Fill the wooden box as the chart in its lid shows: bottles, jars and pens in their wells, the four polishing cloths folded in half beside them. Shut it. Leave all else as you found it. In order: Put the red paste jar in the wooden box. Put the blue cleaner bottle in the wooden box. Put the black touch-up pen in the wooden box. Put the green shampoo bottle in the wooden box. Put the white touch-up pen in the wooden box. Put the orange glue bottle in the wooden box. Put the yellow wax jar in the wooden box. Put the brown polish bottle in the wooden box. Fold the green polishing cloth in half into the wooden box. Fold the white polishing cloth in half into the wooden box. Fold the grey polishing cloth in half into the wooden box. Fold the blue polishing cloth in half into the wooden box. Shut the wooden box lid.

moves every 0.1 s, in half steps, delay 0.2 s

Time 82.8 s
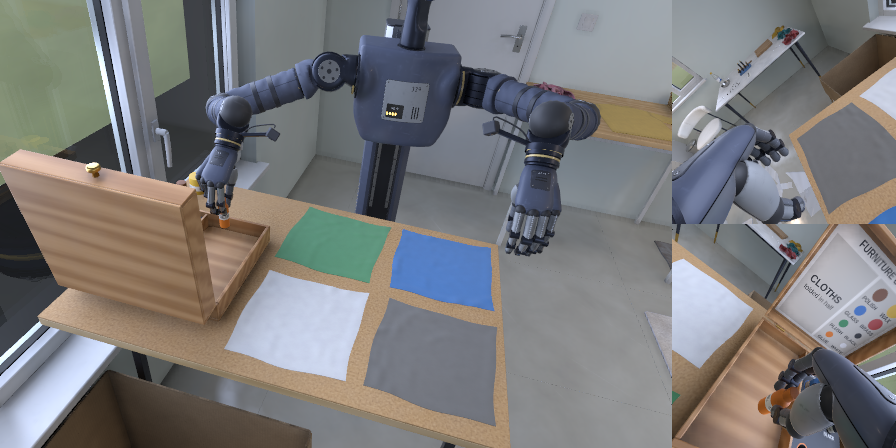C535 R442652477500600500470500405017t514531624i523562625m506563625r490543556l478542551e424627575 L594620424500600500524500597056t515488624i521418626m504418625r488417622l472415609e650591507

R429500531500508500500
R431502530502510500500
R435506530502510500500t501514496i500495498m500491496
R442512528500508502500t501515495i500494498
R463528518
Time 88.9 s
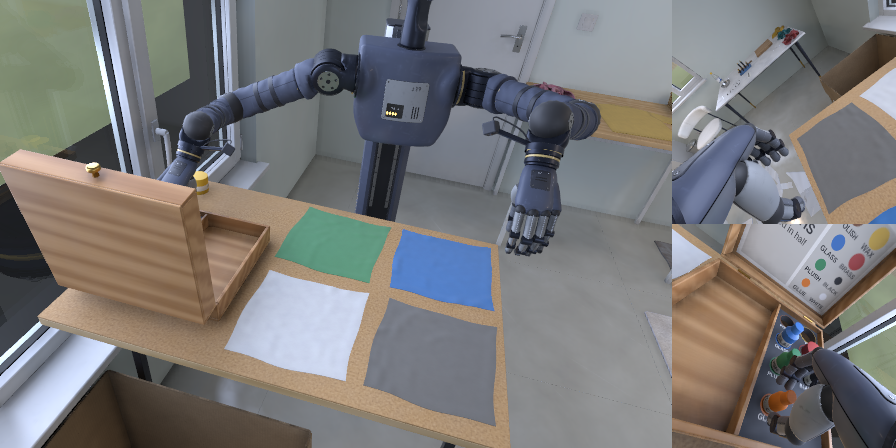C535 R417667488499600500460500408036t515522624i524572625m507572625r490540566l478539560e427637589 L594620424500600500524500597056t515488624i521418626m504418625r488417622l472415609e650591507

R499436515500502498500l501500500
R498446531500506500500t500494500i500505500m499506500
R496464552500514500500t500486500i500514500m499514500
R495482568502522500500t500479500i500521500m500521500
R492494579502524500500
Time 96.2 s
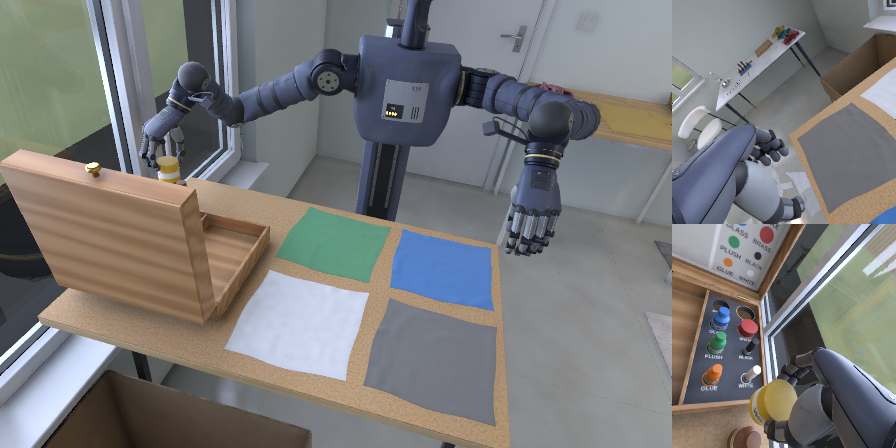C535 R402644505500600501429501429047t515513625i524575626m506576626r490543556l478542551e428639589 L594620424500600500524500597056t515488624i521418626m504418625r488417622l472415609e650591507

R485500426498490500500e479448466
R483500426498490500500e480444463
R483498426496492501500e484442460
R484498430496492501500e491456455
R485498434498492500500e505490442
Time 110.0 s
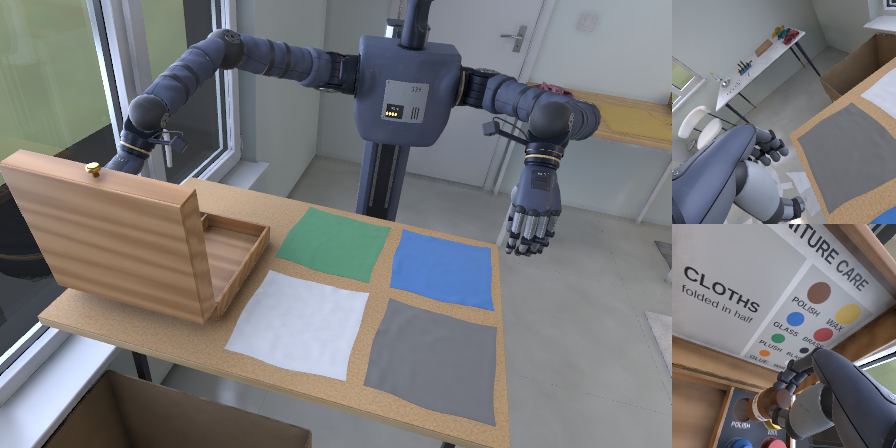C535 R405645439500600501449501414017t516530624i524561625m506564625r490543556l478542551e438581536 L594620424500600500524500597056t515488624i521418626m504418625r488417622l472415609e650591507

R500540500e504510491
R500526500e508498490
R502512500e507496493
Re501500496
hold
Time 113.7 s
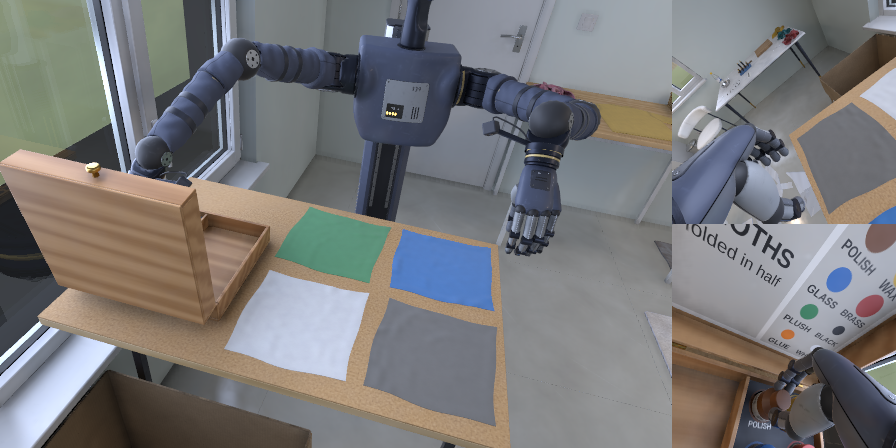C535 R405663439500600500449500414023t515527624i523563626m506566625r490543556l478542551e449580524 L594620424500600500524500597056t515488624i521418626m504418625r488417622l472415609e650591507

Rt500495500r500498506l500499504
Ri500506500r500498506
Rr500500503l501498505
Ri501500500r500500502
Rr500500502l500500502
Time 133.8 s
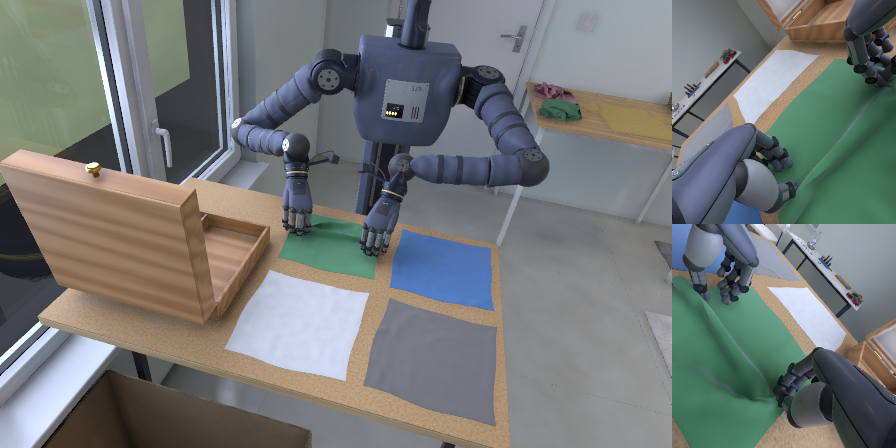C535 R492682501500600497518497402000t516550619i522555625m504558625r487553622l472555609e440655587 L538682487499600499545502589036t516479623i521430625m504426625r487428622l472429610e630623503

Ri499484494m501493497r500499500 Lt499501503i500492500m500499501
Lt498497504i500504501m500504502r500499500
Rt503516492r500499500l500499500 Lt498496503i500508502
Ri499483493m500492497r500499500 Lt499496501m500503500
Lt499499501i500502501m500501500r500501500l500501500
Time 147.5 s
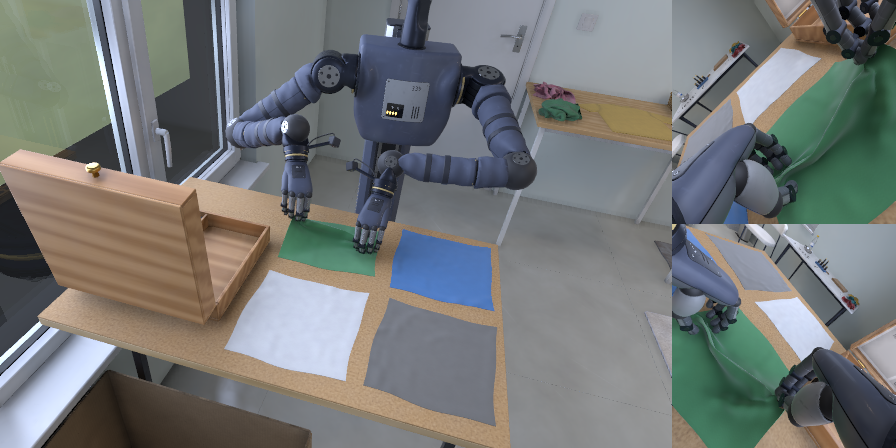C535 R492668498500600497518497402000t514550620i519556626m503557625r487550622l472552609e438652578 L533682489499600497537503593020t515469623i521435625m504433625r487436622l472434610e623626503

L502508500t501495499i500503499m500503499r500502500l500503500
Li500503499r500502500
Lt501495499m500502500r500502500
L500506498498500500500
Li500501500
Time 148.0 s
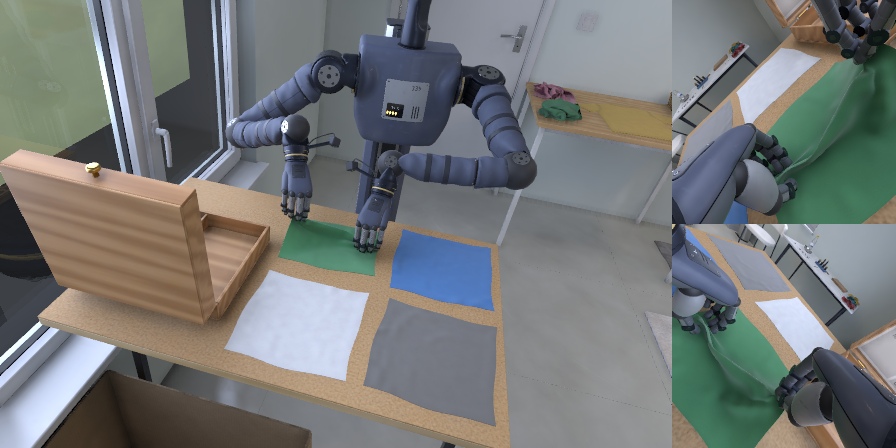C535 R492668498500600497518497402000t514550620i519556626m503557625r487550622l472552609e438652578 L533682490499600498537503593014t515467623i521438624m504436624r487439622l472437610e623626503

L500508498t500496499m500501500r500501500l500501500
Li500501500
Li500501500m500501500r500501500l500502500
Lr500501500
Li500501500
Lm500501500
hold
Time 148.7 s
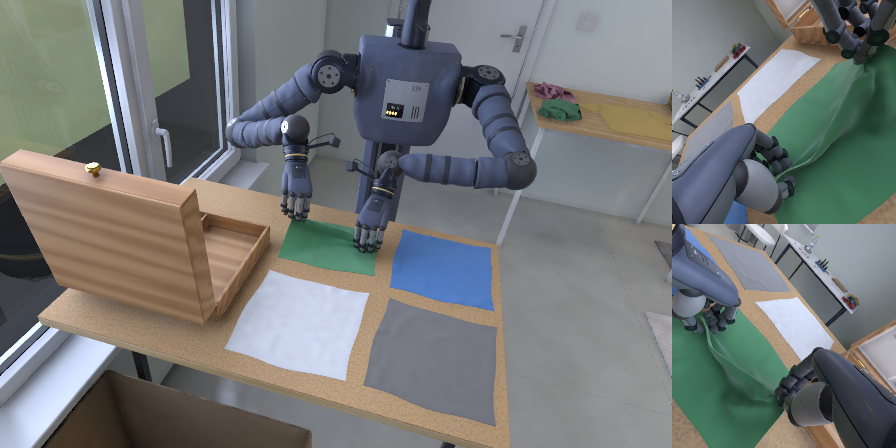C535 R492668498500600497518497402000t514550620i519556626m503557625r487550622l472552609e438652578 L533683489498600496537504593008t515463622i521440624m504439624r487441622l472439610e623626503

Lt500498500
hold
Li500501500r500501500
Lt501498500m500501500l500501500
L500500500
Lt501494499i500503500m500502500r500501500
L500502500t501494498i500504499m500502500
Lt500494498m500502500r500502500l500501500
Li500504499m500503499l500502500
L502502502m500502500
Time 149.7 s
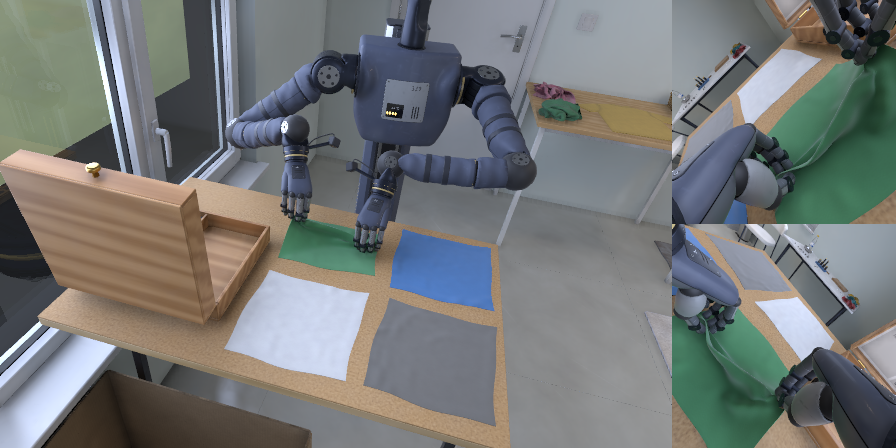C535 R491668497500600498518498402000t514550620i519556626m503557625r487550622l472552609e438652578 L533682489499600496537504593002t516459621i521442624m504441624r487443622l472440610e623626503

Lt500495499m500502500r500501500
hold
Li500504499m500502500r500501500l500501500
Lt500494498i500505499r500501500
Lm500503499r500501500l500502500
Li499506499r500501500
Lt500493498m500503499r500501500
Lr500501500
Li500506498r500502500l500501500
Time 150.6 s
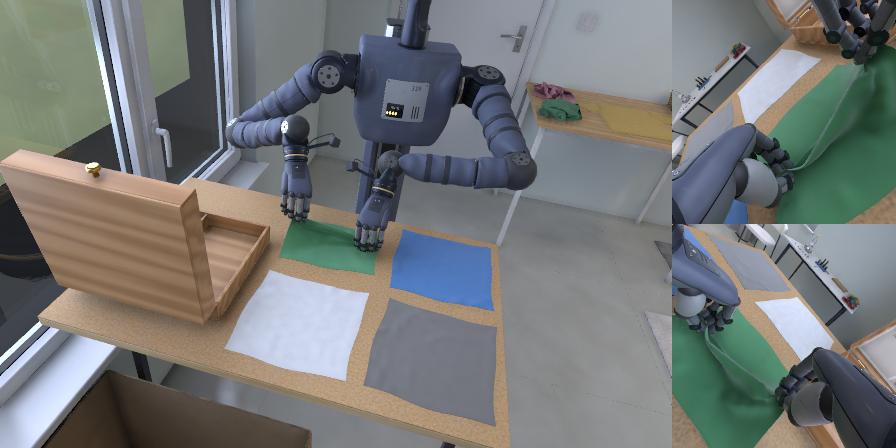C535 R491668497500600497518497402000t514550620i519556626m503557625r487550622l472552609e438652578 L533682490498600496537504593000t516459622i521443625m504443624r487446622l472444610e623626503

Lt501492497i500507498m500503499
L502502500
L500498500
L500492498t500491497l501501500
L501482496m500503499
L501476496500502500500
L501472494r500501500
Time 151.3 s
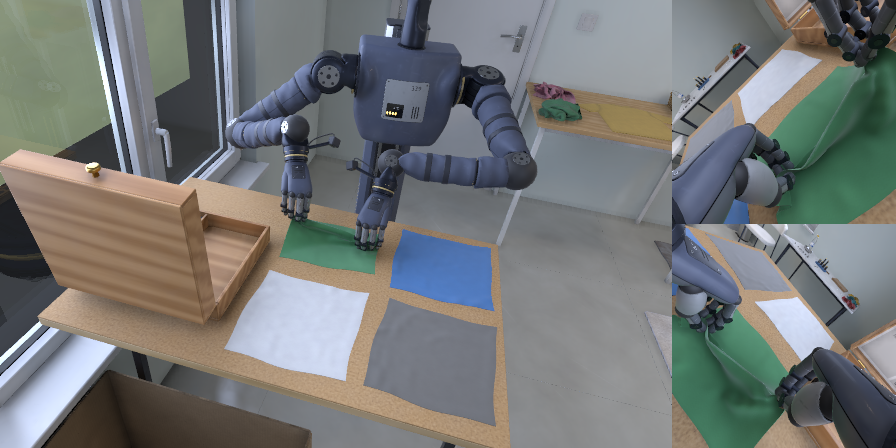C535 R491668497500600498518498402000t514550620i519556626m503557625r487550622l472552609e438652578 L533680489499600497537504593000t516459623i521443625m504444624r487448622l473446610e624625503

L501470494500502500500
L501470494502502500500i500508497
R500498500 L501472494502502500500
R500496500 L500472492500502500500
R500494498 L499472494e501474494
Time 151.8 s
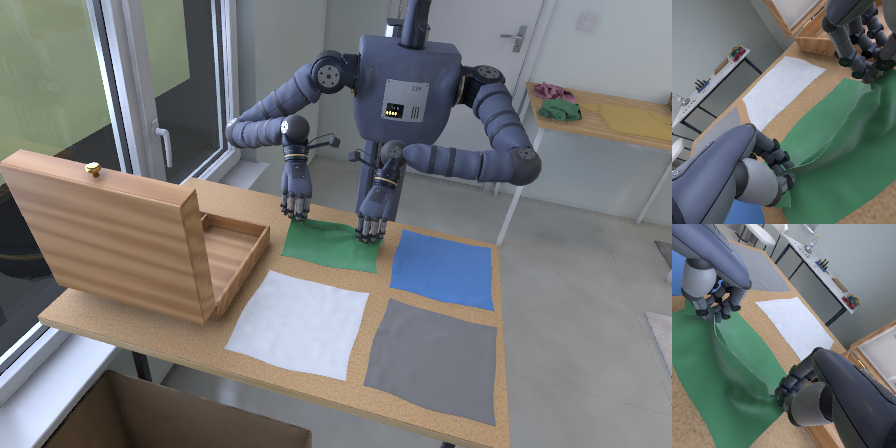C535 R491668497500600498518498402000t514550620i519556626m503557625r487550622l472552609e438652578 L533673487499600497539503592000t516459623i521443625m504444625r487449622l473446610e624621502

R499490496 L498472492500502500500e499474494
R498486492 L498472490
R498482490 L498472490502502500500
R498478490502500500500 L498472488
R498474488 L498474488
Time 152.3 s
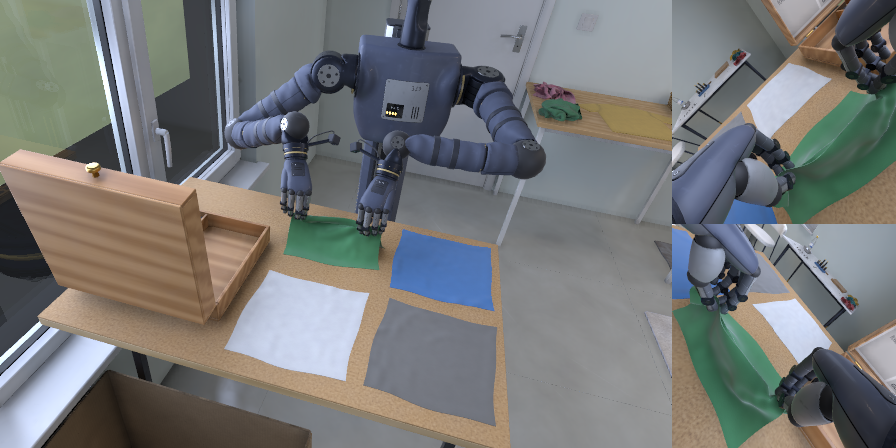C535 R491665496500600498518498402000t514550620i519556626m503557625r487550622l472552609e437652575 L533665485499600498541502591000t516459623i522443625m504444625r487449622l473446610e625616501

R498474488 L498474488
R498474488 L497474486500502498500
R498474488 L497474486
R497472486 L498472488502502500500
R498472488502500500500 L498472488
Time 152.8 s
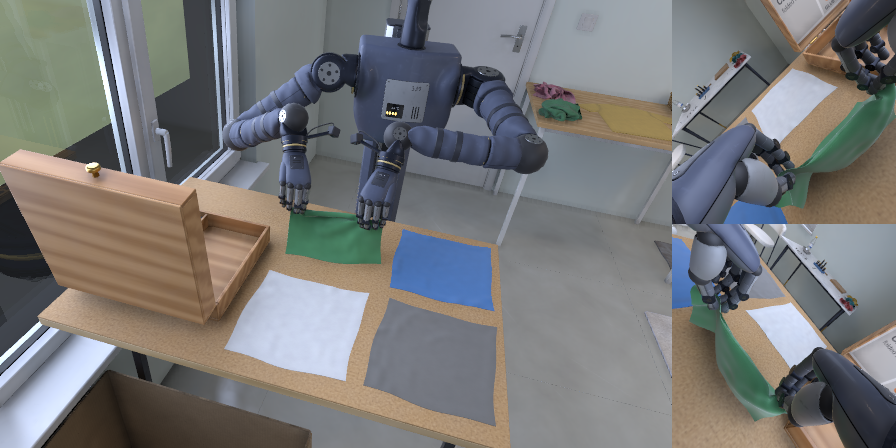C535 R490657492500600498518498402000t514550620i519556626m503557625r487550622l472552609e437649568 L532657481500600498542502591000t516459623i522443625m504444625r487449622l473446610e624612500

R498474488 L498474488
R498474488 L496474489
R497474486 L496474489502502500500
R498474488 L498474488
R498476490 L498478490
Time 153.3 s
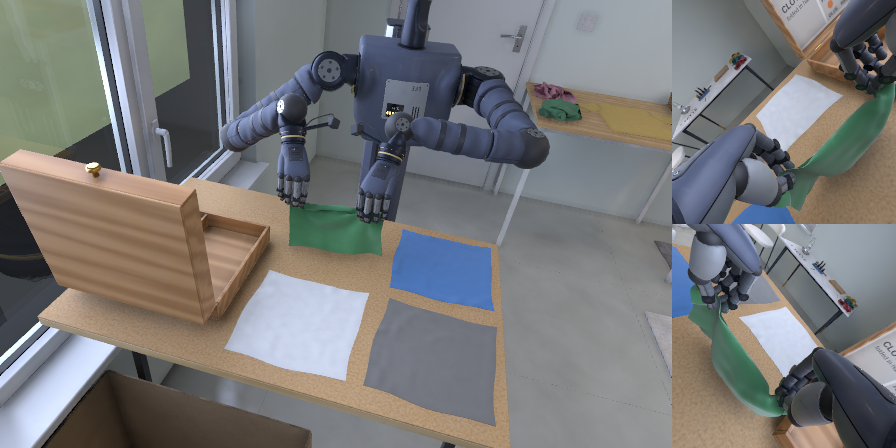C535 R490651489500600499518499402000t514550620i519556626m503557625r487550622l472552609e438647561 L531651478500600500542500591000t516459623i522443625m504444625r487449622l473446610e623608499

R498482492502500502500 L498482492
R499488494 L499488494
R499492496500500500500 L499492496
hold
R500498500
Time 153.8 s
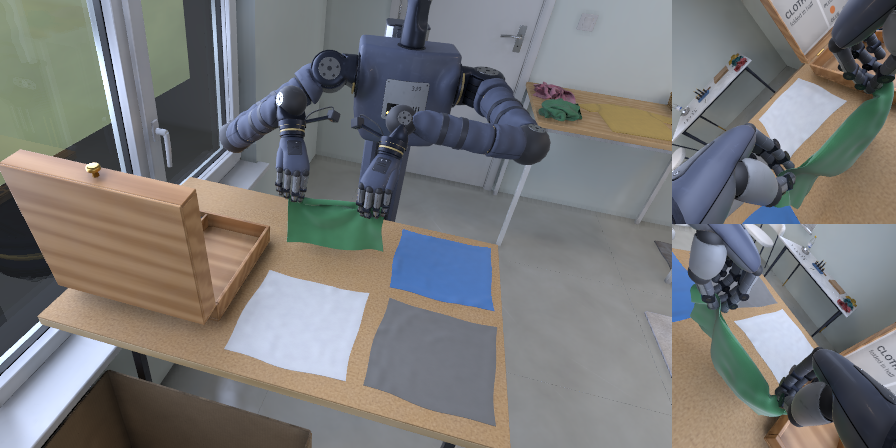C535 R489647487500600500518500402000t514550620i519556626m503557625r487550622l472552609e438645556 L531647476500600500543500590000t516459623i522443625m504444625r487449622l473446610e623606499

hold
hold
hold
hold
hold
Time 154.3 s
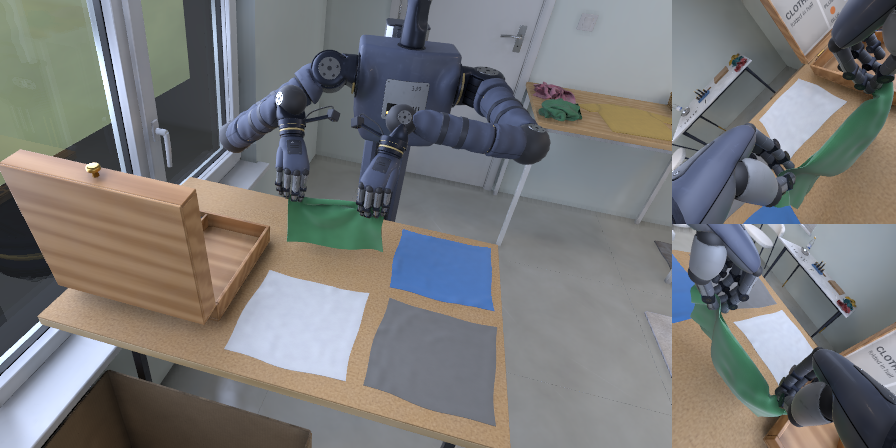C535 R489646487500600500518500402000t514550620i519556626m503557625r487550622l472552609e438645556 L531646476500600500543500590000t516459623i522443625m504444625r487449622l473446610e622606499

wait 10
R500498500500502500500 L497498496500504500500e502490500
R500498500500506500500 L494498491500508500500e500492500
R500498498500510500500 L491498486500512498500
R502498498500514500500 L486498482500514498500
R500496498500516500500 L483496479498516500500
R500496498500518500500e499492486 L481496475498518500500
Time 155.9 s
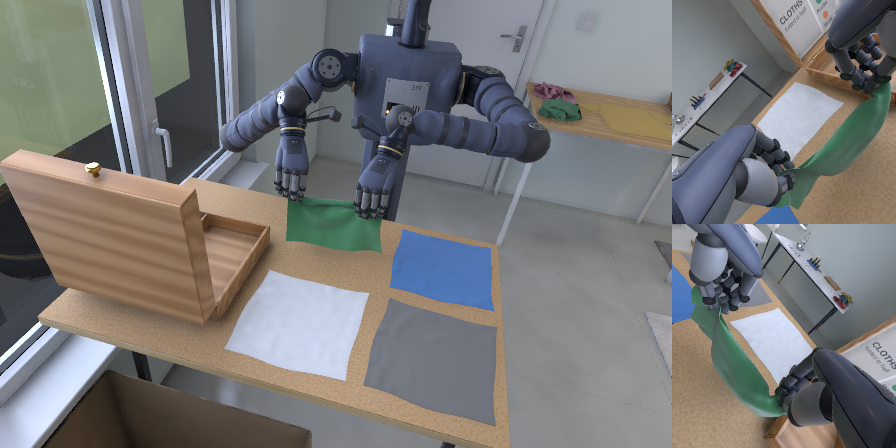C535 R489646487500600500509500400000t514550620i519556626m503557625r487550622l472552609e439645555 L528646473501600500551500586000t516459623i522443625m504444625r487449622l473446610e622604499

R500496498500520500500e489480488 L481496475500520500500
R500496498500520500500e485472489 L481494475500520500500
R499494496500518500500e487470488 L483494477498520500500
R499494496500518500500e488474490 L483496477498520498500
R500496498500520500500e490472490 L483496475498518498500
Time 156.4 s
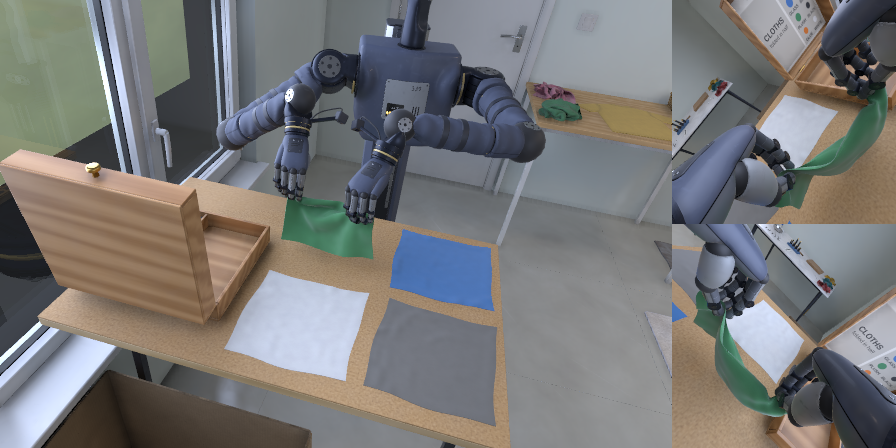C535 R489645486500600500493500400000t514550620i519556626m503557625r487550622l472552609e436640552 L523645467501600499565500576000t516459623i522443625m504444625r487449622l473446610e619604499

R500496498500520500500e491472487 L481496475498518500500
R500496498500518500500e493474487 L481496475498520500500
R500496498500518500500e495476487 L481496475500520500500
R500496498500518500500e497476484 L483496477500518500500
R500496498500518500500e499478484 L483496477498518500500
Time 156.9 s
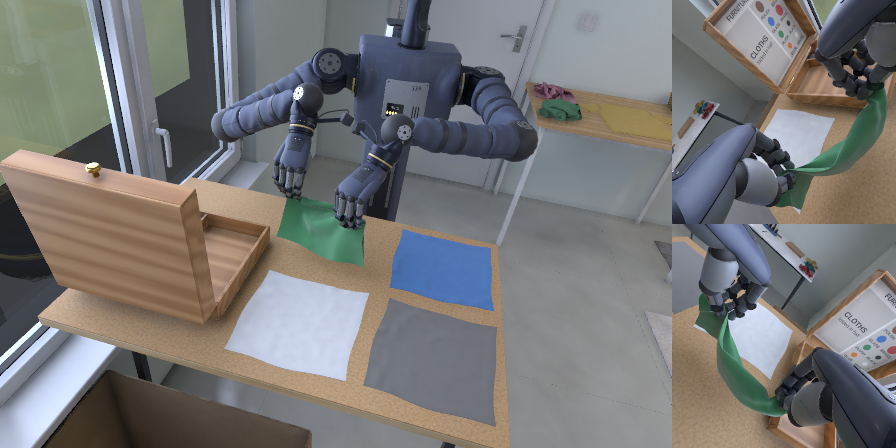C535 R489644485500600500475500403000t514550620i519556626m503557625r487550622l472552609e434632549 L518644460502600497578500563000t516459623i522443625m504444625r487449622l473446610e613604499

R500496498502518500500e499478484 L481496475498520500500
R499494496500520500500e502476481 L481496475498520498500
R497496496500520500500e501478484 L481496477498518498500
R500496498500518500500e503478483 L483496477498518500500e467490500
R500496500500516500500 L485496478500516500500e472484504
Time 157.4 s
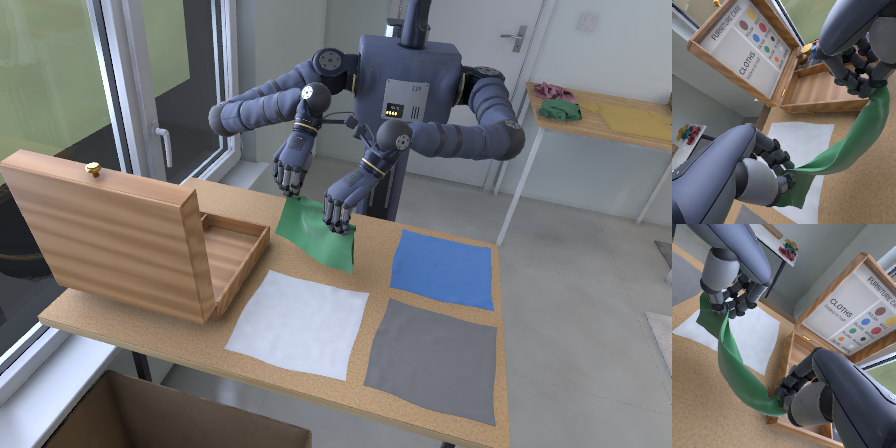C535 R488643484500600500458500409000t514550620i519556626m503557625r487550622l472552609e434626544 L513643453502600496588500548000t516459623i522443625m504444625r487449622l473446610e605604499

R502496498500514500500e502486487 L488496482500514500500e472486504
R500498498500510500500 L489496488498510500500e476490501
R500498500500506500500e501488494 L494498491498506500500e486490503
L497498496
R500498500
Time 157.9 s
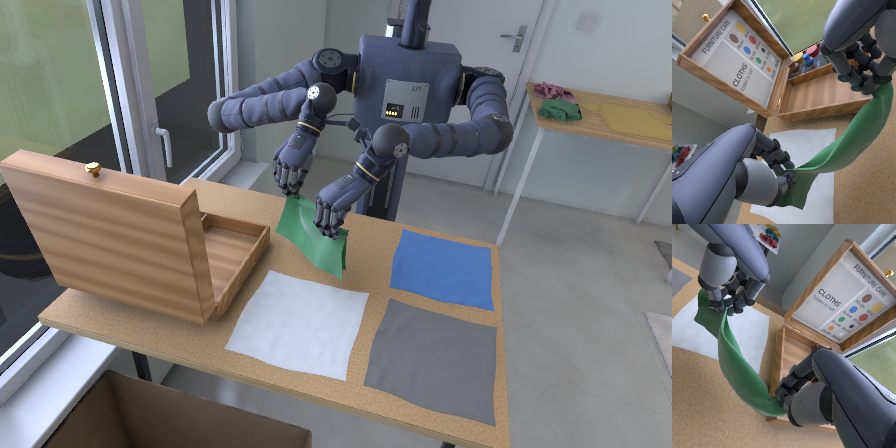C535 R488642484500600500448500415000t514550620i519556626m503557625r487550622l472552609e435623541 L510642449502600495593500537000t516459623i522443625m504444625r487449622l473446610e599601500

hold
hold
hold
hold
hold
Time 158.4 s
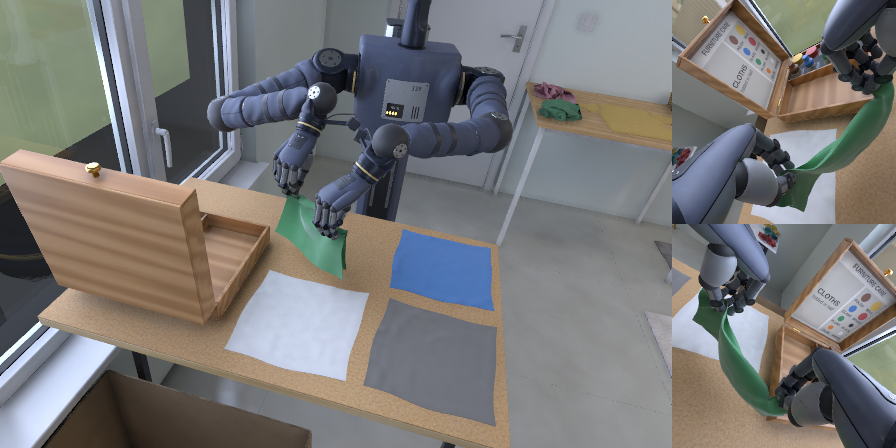C535 R488642484500600500448500415000t514550620i519556626m503557625r487550622l472552609e435622541 L510642449502600495593500537000t516459623i522443625m504444625r487449622l473446610e599601500

hold
hold
L500500500500502500500
hold
hold
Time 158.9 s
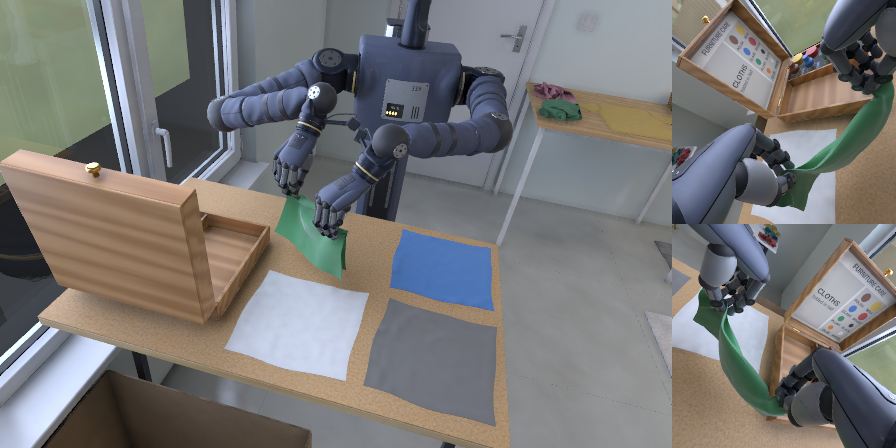C535 R488642484500600500448500415000t514550620i519556626m503557625r487550622l472552609e435622541 L510642449502600495593500536000t516459623i522443625m504444625r487449622l473446610e599601500

hold
hold
hold
hold
hold
hold
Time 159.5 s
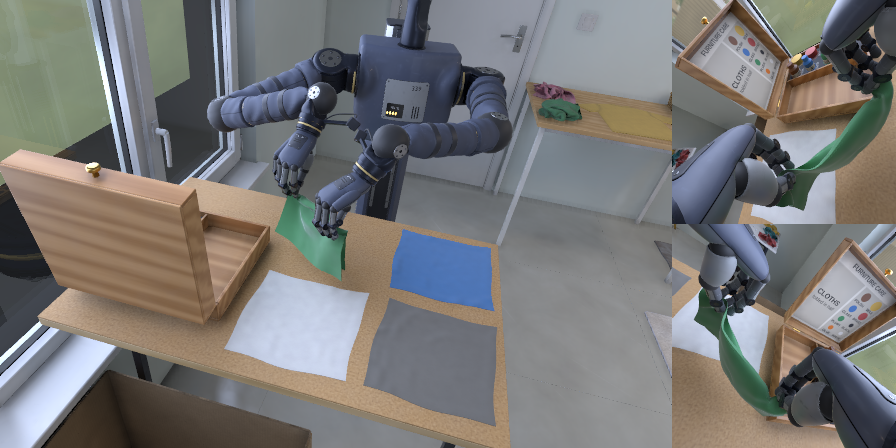C535 R488642484500600500448500415000t514550620i519556626m503557625r487550622l472552609e435622541 L510642449502600495593500536000t516459623i522443625m504444625r487449622l473446610e599601500

R502500500 L502500500
R502500502 L504500499 B501500498
R502500502 L504500501500498500500 B501500497
R502500502 L505500503 B501500495
R504500501 L507498503 B502500494
R507498503500498500500 L509498502 B503500493
R510500500 L511500502500498500500 B503500492
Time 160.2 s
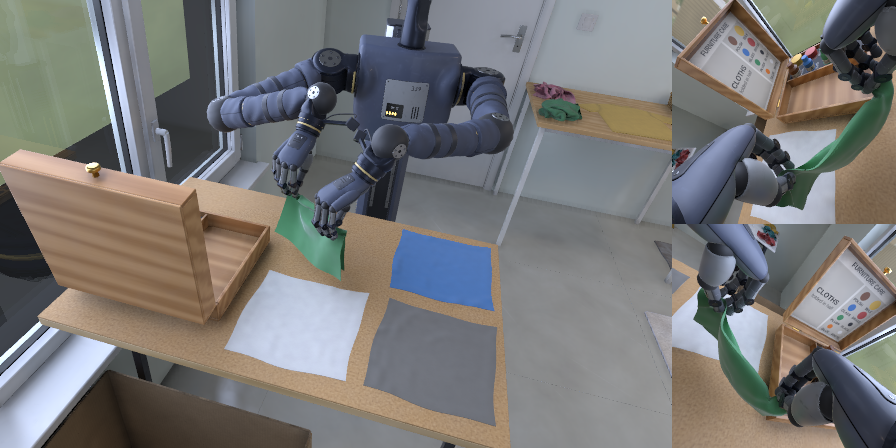C535 R487642485500600500447500415000t514550620i519556626m503557625r487550622l472552609e434623542 L509642449502600495593500536000t516459623i522443625m504444625r487449622l473446610e599601499

R512500500500496500500 L516500501500496500500 B503500491
R514500499 L519500502500496500500 B503500490
R516498501500496500500 L519500502500496500500 B504500488
R516500499500496500500 L521500502500496500500 B505500487
R518500498500496500500 L523500502502496498500 B505500486
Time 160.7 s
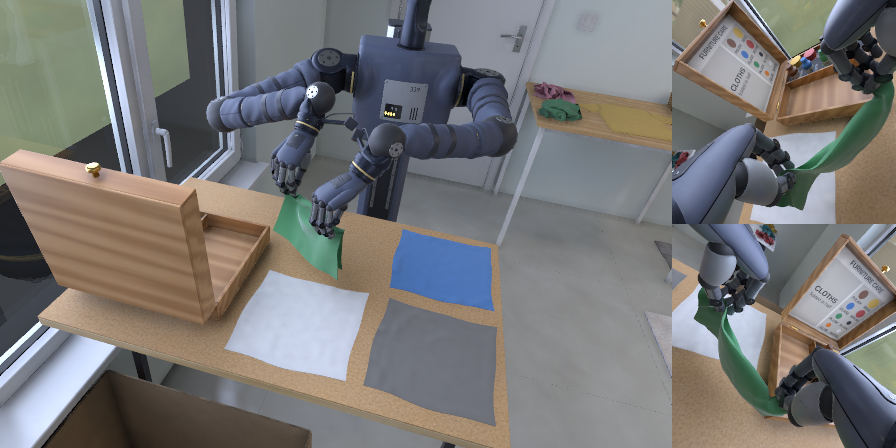C535 R486642485500600500446500416000t514550620i519556626m503557625r487550622l472552609e434623542 L508642450501600495594501535000t516459623i522443625m504444625r487449622l473446610e601601494

R520500498500496500500 L529500500502496498500 B505500486
R524500497500494500500 L531498504500494500500 B505500484
R524500499500494500500 L533500503500494500500 B506500483
R526500499500494500500 L533500501500494500500 B506500482
R528500496500494500500 L533500501500494500500 B506500482
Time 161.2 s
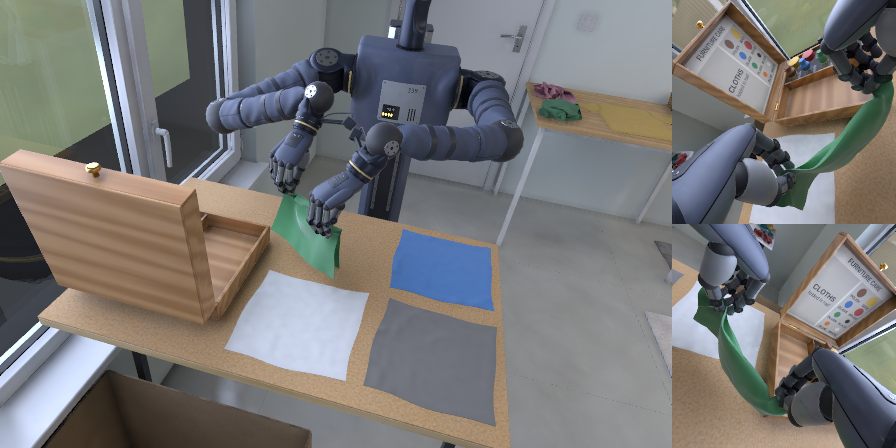C535 R485642486500600500445500416000t514550620i519556626m503557625r487550622l472552609e433625543 L506642450502600495594500534000t516459623i522443625m504444625r487449622l473446610e602601488

R527500494500492500500 L537500501500494500500e540494496 B507500481
R530498496500492500500 L541500502500492500500e542494498 B507500480
R532498496500492500500e512494477 L541498502500492500500e542494498 B507500479
R534500497500492500500e512492477 L541500502502492500500e543496500 B508500478
R534500495500492500500e514496477 L543498501502492500500 B508500477
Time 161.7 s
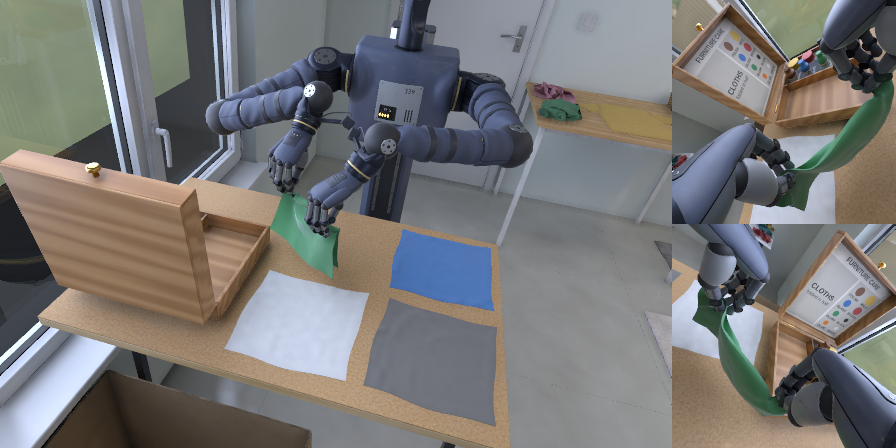C535 R485642487500600500445500416000t514550620i519556626m503557625r487550622l472552609e433625542 L505642450502600495594500534000t516459623i522443625m504444625r487449622l473446610e605600480

R535500493500492500500e517498474 L545502501500492500500 B508500477
R536500495500492500500e517498474 L549502500500492500500 B508500477
R538498494500490498500e518496476 L549498500500492500500 B508500477
R540500494500490498500e516496476 L549498500500490500500 B508500476
R538500494500490500500e519496474 L549500502500490498500 B509500475
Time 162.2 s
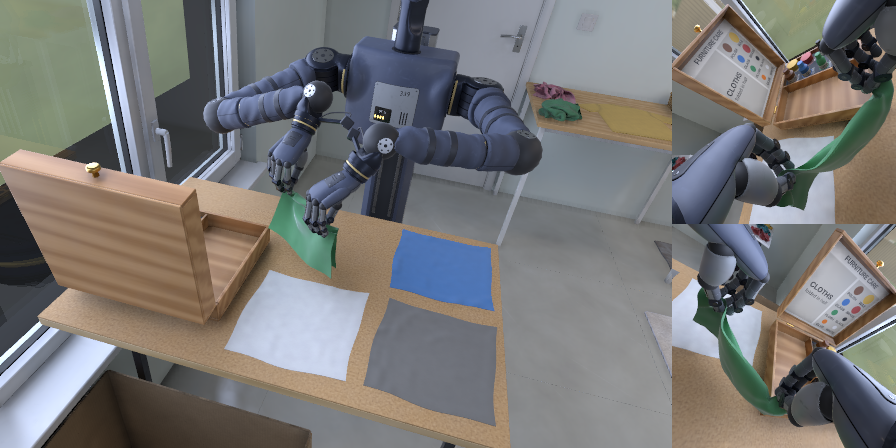C535 R484642487500600500445500417000t514550620i519556626m503557625r487550622l472552609e432624542 L505642451501600495594501533000t516459623i522443625m504444625r487449622l473446610e606599471

R538500494500490500500e519500474 L549500502502492498500 B509500475
R540500494500492500500e519498472 L551500498502492500500 B508500475
R542500494500492500500e522496469 L553500499500490500500 B508500475
R542498494500490500500e521498471 L553498501500490500500 B509500475
R539498492500490500500e519498474 L553498501500490500500 B509500475
